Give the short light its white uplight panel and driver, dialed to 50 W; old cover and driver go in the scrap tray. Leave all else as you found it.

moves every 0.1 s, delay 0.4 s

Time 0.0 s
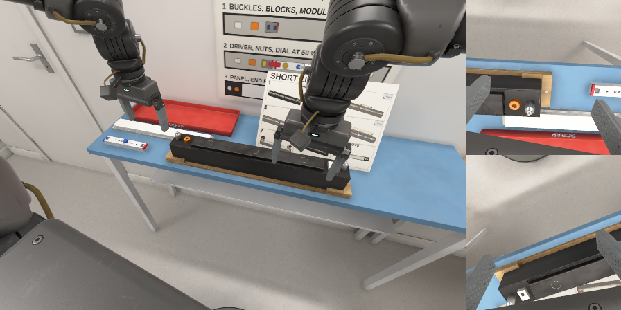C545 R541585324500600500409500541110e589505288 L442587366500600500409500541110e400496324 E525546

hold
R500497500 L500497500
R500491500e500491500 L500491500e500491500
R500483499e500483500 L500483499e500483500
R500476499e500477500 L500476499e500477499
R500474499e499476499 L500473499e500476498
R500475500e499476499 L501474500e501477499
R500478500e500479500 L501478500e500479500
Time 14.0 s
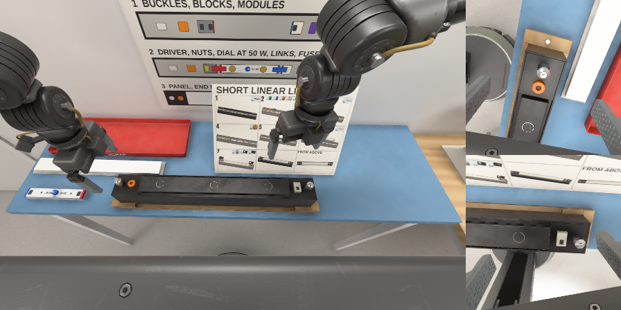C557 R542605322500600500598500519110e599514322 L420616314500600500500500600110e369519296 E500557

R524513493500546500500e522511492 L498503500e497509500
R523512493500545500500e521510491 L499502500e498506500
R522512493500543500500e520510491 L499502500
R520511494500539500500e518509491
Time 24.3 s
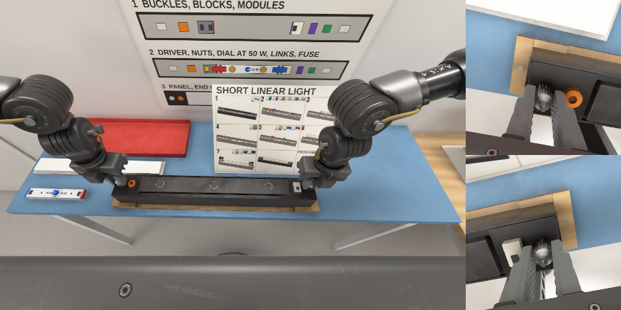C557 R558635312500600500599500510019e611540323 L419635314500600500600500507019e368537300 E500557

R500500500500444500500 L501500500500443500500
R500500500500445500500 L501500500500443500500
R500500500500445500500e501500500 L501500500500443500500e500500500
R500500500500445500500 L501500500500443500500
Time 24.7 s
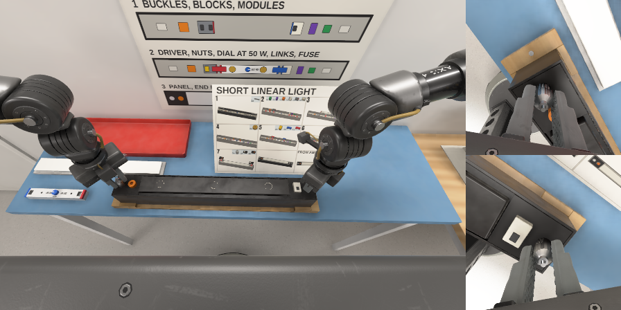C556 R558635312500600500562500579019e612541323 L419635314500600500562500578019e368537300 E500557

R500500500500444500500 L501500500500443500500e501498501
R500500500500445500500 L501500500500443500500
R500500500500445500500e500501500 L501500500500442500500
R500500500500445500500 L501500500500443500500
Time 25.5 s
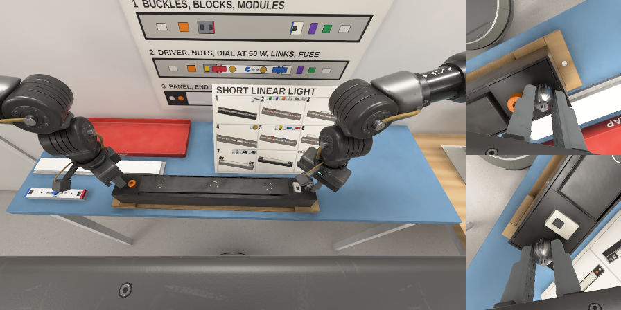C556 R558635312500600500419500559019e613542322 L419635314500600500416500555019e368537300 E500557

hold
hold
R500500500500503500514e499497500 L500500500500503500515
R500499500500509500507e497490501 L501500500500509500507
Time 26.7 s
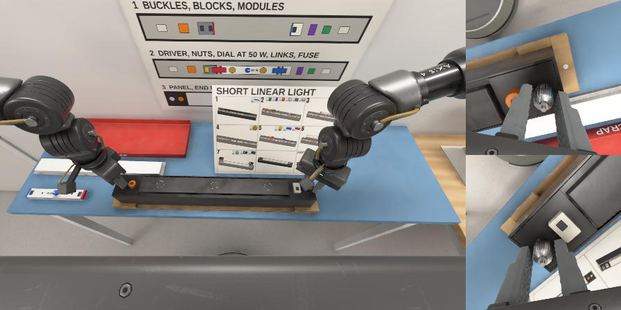C556 R558635312500600500422500563026e611539323 L419635314500600500420500559026e367538300 E500557

R500500500500554500500e499497500 L500500500500556500500e500497501
R500500500500554500500 L500500500500556500500
R500500500501554500500 L500500500500556500500
R500500500500554500500e498498501 L500500500500556500500e501499500
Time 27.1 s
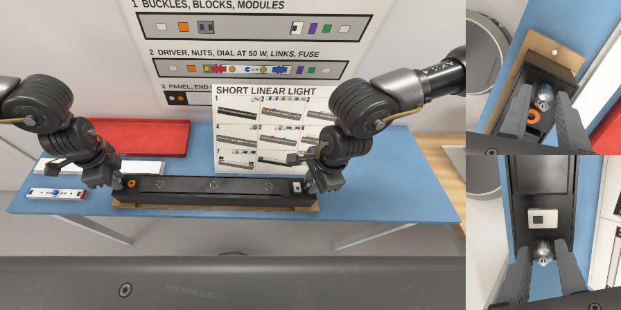C556 R558635312500600500490500599026e611538323 L419635314500600500488500599026e368538300 E500557

R500500500500554500500 L500500500500556500500
R500500500500554500500 L500500500500556500500
R500500499500554500500 L500500500500555500500
R500500500500554500500 L500499500500556499500e500497499
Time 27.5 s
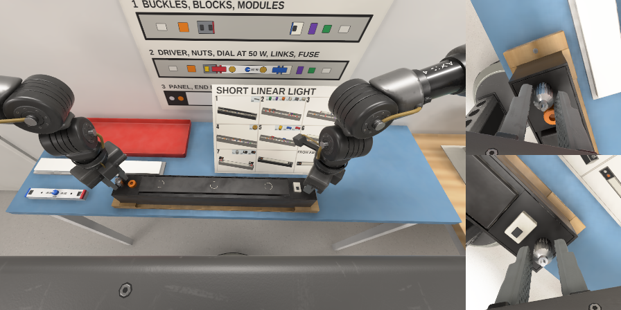C556 R558635312500600500563500577026e611537323 L419635314500600500564501577026e368538301 E500557

R500500500500554500500 L500500500500556499500
R500500500500554500500 L500500500500555500500
R500500500500554500500 L500500500500555500500
R500500500500554500500 L500499500500556500500
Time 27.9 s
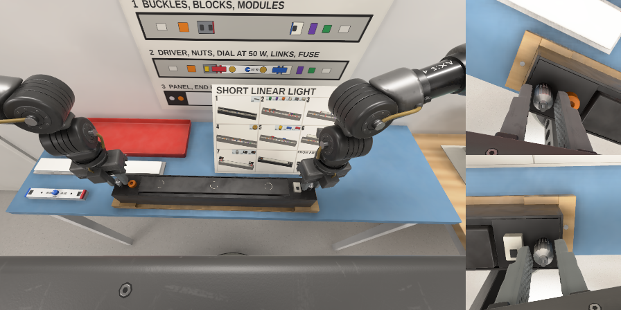C556 R558635312500600500600500510026e610537323 L419635314499600500600501507026e368538301 E500557

R500500500500554500500 L500500500500557500500e500498500
R500500499500554500500 L500500499500556500500
R500499499500554500500e497496501 L500500500500556500500
R500499500500554500500 L500500500500556500500
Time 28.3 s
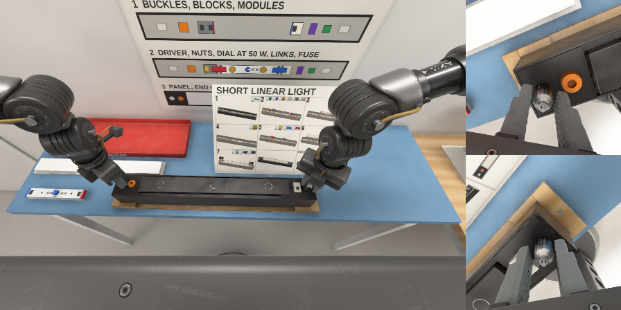C556 R558635312500600500577500437026e611537323 L419635314500600500574500433026e368537301 E500557

R500500501500554500500 L500500500500556499500
R500501500499551500484 L500500500500552500484e499500499
R500500499499530500500 L500500500500530500500
R500500499500504500500 L501500500500504500500
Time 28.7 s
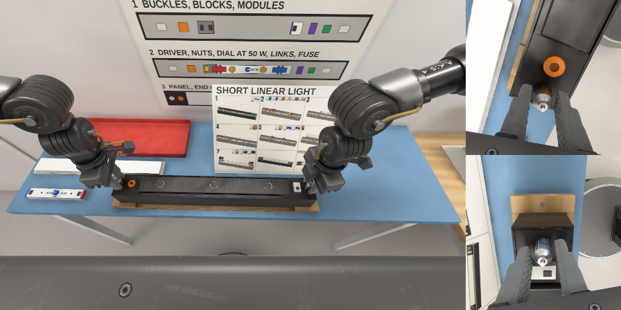C556 R558635312500600500510500400026e610537323 L419635314500600500501500400026e368538301 E500557

R501500500500476500500e500498500 L500499500500476500500
R501500500500456500500 L500499500500455500500
R501500500500448500500 L500499500500446500500e502498501
R501500500500446500500 L500499500500445500500
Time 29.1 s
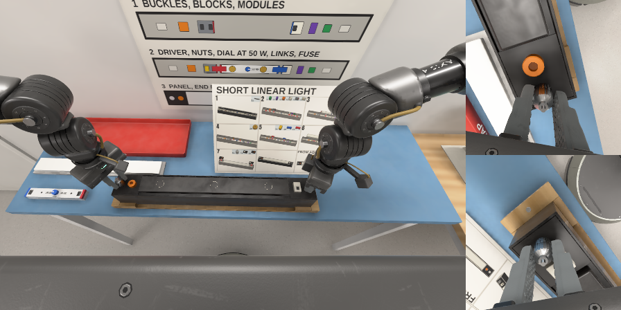C557 R558635312500600500456500410019e610537323 L419635314500600500448500415019e368537300 E500557

R501500500500446500500e501500500 L500499500500444500500
R501500500500446500500 L500499500500444500500
R501500500500446500500 L500499500500444500500
R500500500500445500500e500500500 L500499500500444500500e501498501
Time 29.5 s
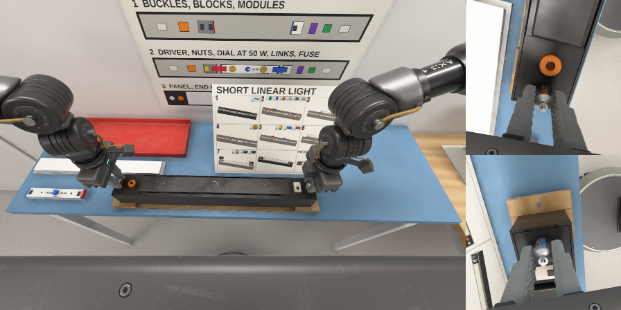C556 R558635312500600500516500401019e610537323 L419635314500600500508500400019e368537300 E500557

R500500500500445500500 L500499500500444500500
R500500500500446500500 L500500500500445500500
R500500500500446500500 L500500500500444500500
R500500501500446500500e501500499 L500500499500444500500e500497501
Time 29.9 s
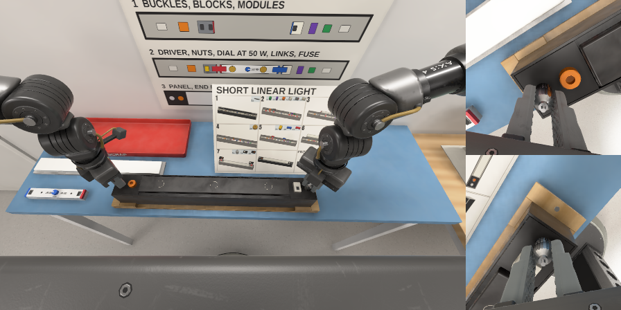C556 R558635312500600500581500442019e611537323 L419635314500600500578500437019e368538300 E500557

R500500501500446500500 L500500499500444500500
R500500500500446500500 L501500500500444500500
R500500500500446500500e501501500 L501500500500445500500
R500500500500445500500 L501500500500444500500
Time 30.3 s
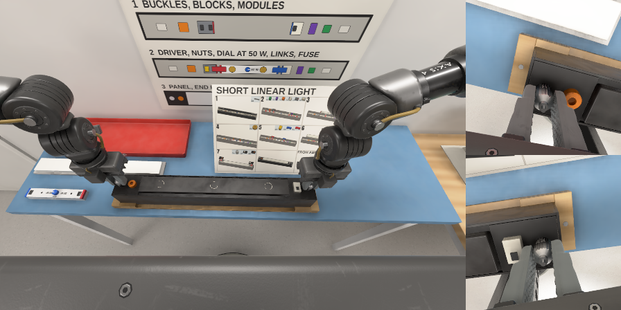C556 R558635312500600500599500516019e611538323 L419635314500600500599500513019e367538300 E500557

R500500500500446500500 L501500500500444500500
R499500500500446500500e501501499 L501500500500444500500e500498501
R499500500500446500500 L501500500500445500500
R499500500500445500500 L501500500500444500500
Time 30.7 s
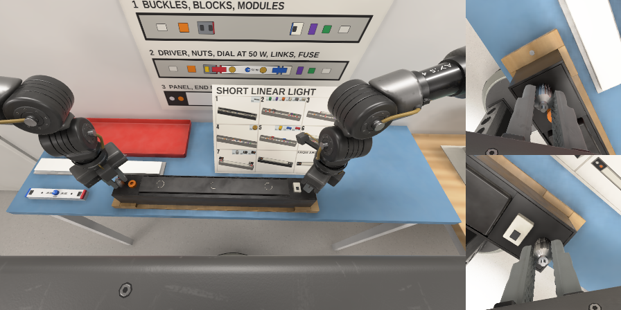C556 R558635312500600500558500582019e611539323 L419635314500600500559500581019e368538300 E500557

R499500500500446500500e502500500 L501500500500444500500
R499500500500446500500 L501500500500444500500
R499500500500446500500 L501500500500444500500e499498500
R500500500499446500500 L501500500500444500500
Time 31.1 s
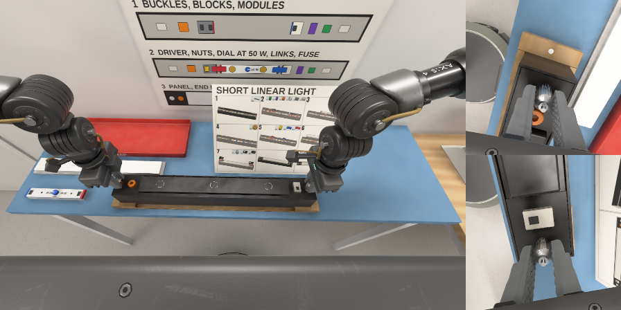C556 R558635312500600500483500598019e611539323 L419635314500600500482500598019e368537301 E500557

R500500500499447500500e500499500 L501500500500445500500
R500500499500450500500 L501500500500448500500
R500500499500468500500 L501500500500467500500
R500500499500487500500
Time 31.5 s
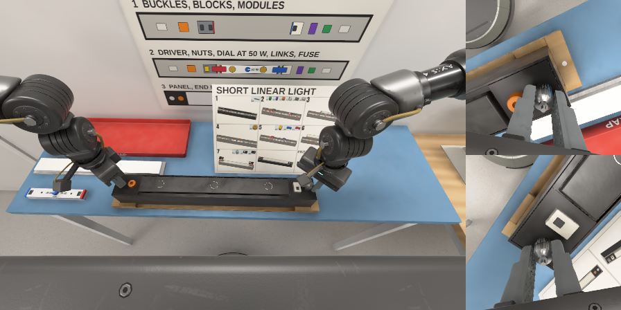C556 R558635312500600500418500557019e612540323 L419635314500600500416500554019e368538300 E500557

hold
hold
R500500499499503500515 L500500500500503500514
R500500499499509500507 L500499500500509500507
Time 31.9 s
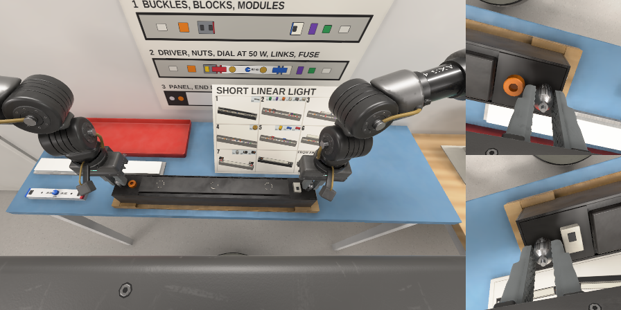C557 R558635312500600500400500504019e612540322 L419635314500600500400500498019e367538300 E500557

R500500500500526500500 L500499500500526500500e500497500
R500499500500542500500 L501499500500544500500
R500499500500551500500 L500500499500553500500
R500500500500552500500e499497500 L500500500500554500500e499500500
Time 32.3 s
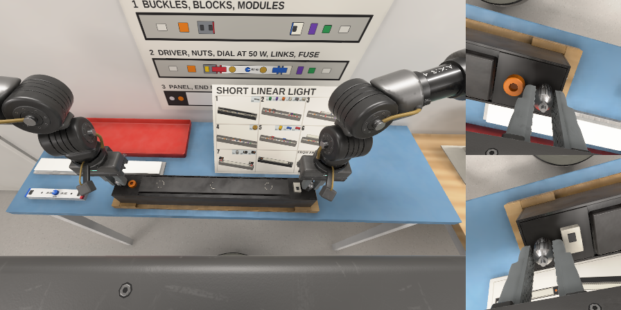C556 R558635312500600500400500506029e612540323 L419635314500600500400500500019e367538300 E500557

R500500500500552500500 L500500500500554500500
R500500500500553500500 L500499500500555500500e501497501
R500500500500554500500 L500500499500555500500
R500500500500552500500e500499500 L500500500500554500500
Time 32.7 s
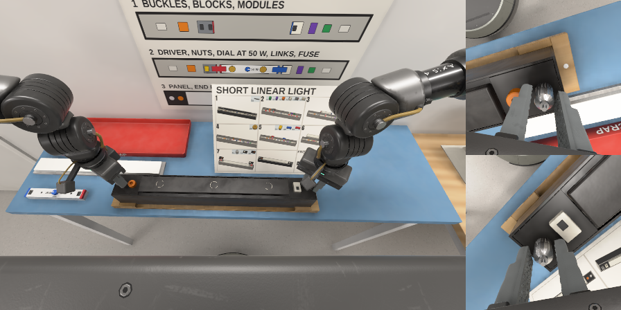C556 R558634312500600500421500561026e612540322 L419634314500600500419500559026e367537300 E500557

R500500500500552500500 L500500500500554500500e500500500
R500500499500552500500 L500499500500554500500
R500499500500553500500e497495501 L500500500500555500500
R501500500500553500500 L500501500500554500500
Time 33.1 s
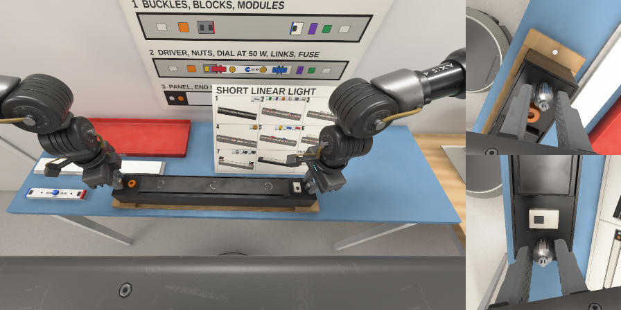C556 R558634312500600500486500599026e612539323 L419635314500600500485500599026e368537300 E500557

R500500500500553500500 L500500500500554500500
R500501500500552500500 L500500499500554500500e500497500
R500500500500553500500 L500499500500555500500
R500499500500553500500 L500499500500554500500
